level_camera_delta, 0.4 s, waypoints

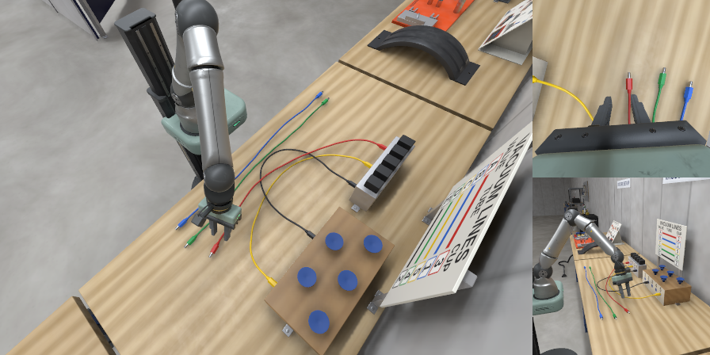R -179 737 243, -15 93 -34, -92 -1 39, 34. Base. Camera 822, -5 86 51, 100 6 0

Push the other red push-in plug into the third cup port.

R469517482500508500500
